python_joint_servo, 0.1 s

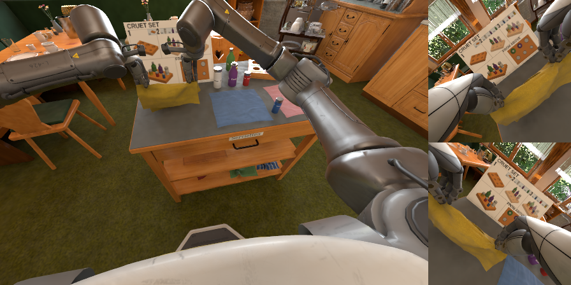R joints 78 33 -43 84 -130 92 -133, 700 -11 942, 0 0 -100, 99 12 0, 0, tips 21 64 130, 25 74 136, 7 75 134, -11 72 132. L joints 79 59 -65 114 60 -81 72, 691 175 943, 0 0 -100, -100 2 0, 0, tips 21 -64 130, 26 -76 135, 6 -69 134, -11 -71 131. Torso joints 562. Base. Camera 131 -12 1253, 61 -10 -79, -17 -99 0
right.servo_j([1.362, 0.572, -0.749, 1.467, -2.265, 1.606, -2.320])
right.gripper.move(0.000)
right.move_thumb(0.021, 0.064, 0.130)
right.move_index(0.025, 0.074, 0.136)
right.move_middle(0.007, 0.075, 0.134)
right.move_ring(-0.011, 0.072, 0.132)
left.servo_j([1.373, 1.037, -1.131, 1.991, 1.045, -1.410, 1.255])
left.gripper.move(0.000)
left.move_thumb(0.021, -0.064, 0.130)
left.move_index(0.026, -0.076, 0.135)
left.move_middle(0.006, -0.069, 0.134)
left.move_ring(-0.011, -0.071, 0.131)
torso.move(0.562)
base.move(0.000, 0.000, 0.000)

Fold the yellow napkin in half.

right.servo_j([1.337, 0.579, -0.761, 1.511, -2.272, 1.605, -2.291])
right.move_thumb(0.022, 0.081, 0.120)
right.move_index(0.023, 0.055, 0.129)
right.move_middle(0.006, 0.075, 0.133)
left.servo_j([1.345, 1.044, -1.138, 2.024, 1.017, -1.406, 1.280])
left.move_thumb(0.022, -0.081, 0.120)
left.move_index(0.024, -0.061, 0.131)
left.move_middle(0.007, -0.065, 0.132)
